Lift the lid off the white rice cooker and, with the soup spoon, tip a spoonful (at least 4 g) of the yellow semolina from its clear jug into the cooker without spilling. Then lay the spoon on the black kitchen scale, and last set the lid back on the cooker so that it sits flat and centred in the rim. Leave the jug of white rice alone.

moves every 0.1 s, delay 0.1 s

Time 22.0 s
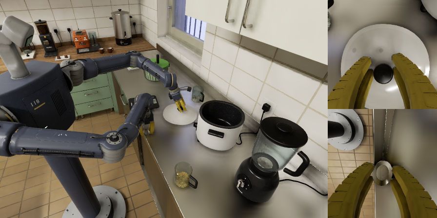C537 R475702453500600500595500532035e452639370 L536689500540591501502500400039e450624558

R501481498500501500500
R504474495500502501500 L499499500
R512472485501507503500 L497494500
R520476476502512505500 L494487499500500500511
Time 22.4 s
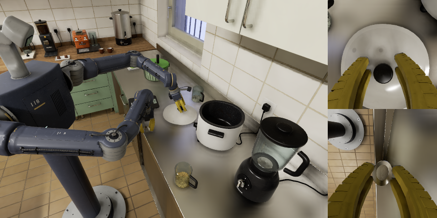C537 R477692451499600500596501528035e454633368 L535688500540591501502500400063e450623559

R526480468502516506500 L488474497499499499500
R528482465502517507500 L482464492496497498494
R529483464502517507500 L481465482490492494500
R529484463501518507500 L483473469484487490490
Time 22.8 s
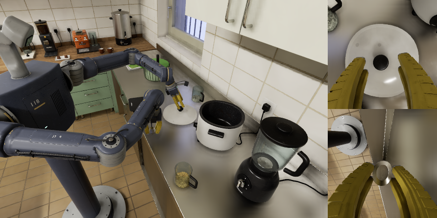C537 R487685438491599504599509508035e455630360 L530677498543590499505496400063e447620561

R529484464501518507500 L485484460479484488500
R529483464500517507500 L487489457475483487485
R529483465500517508500 L489493456473483488500
R528484465499517508500 L489493456472485489484
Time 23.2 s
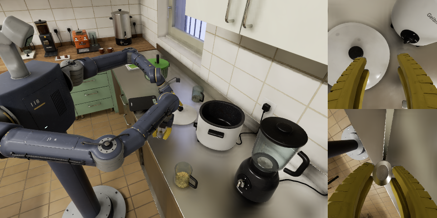C537 R499678423482598509597519483035e455626352 L524670482560579485524464410055e443620564

R527484466499516507500 L489493455471486489500
R525485469499514507500 L488493455470487490494
R519489477499511505500 L489493456470488491500
R512493486499507503500 L490493456469489491495
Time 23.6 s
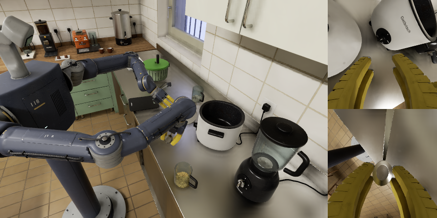C537 R511671409473595514587530461035e456618351 L519667461576557468533424443040e445630561

R505497493499503501500 L492495457469491492500e510533483
L496498459472493493497
L507504464479495495500
L516511471486497497500
